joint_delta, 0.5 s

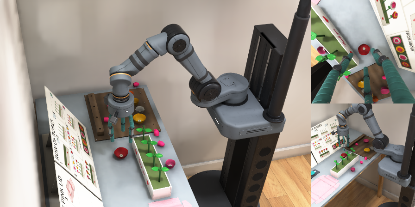R joints -18 12 25 104 -17 61 67, 559 78 116, -2 -1 -100, 98 21 -2, 68. Torso joints 714. Base. Camera 821 1331 1332, -23 -74 -63, -96 27 5

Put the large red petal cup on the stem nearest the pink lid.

R487518583545548338542500 B500500500
